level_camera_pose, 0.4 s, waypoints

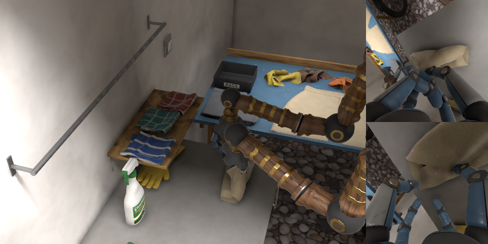R 185 1255 1515, 4 99 10, -100 4 -1, 58, tips 0 -42 179, 97 0 179, 0 35 179, -35 0 179. L 211 1161 1318, 17 86 48, 15 46 -88, 0, tips 0 6 175, -25 0 113, 0 -13 179, 16 0 150. Base. Camera 2206, -1 59 81, 100 1 0
R546814629504599510400504499058t500500500i500500500m500500500r500500500 L553790580517586548515546412000t500500500i500500500m500500500r500500500 B500500500

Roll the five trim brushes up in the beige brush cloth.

R546814630503599510400504499057r501500500 Lt500497498i499500501m500509495r503500497
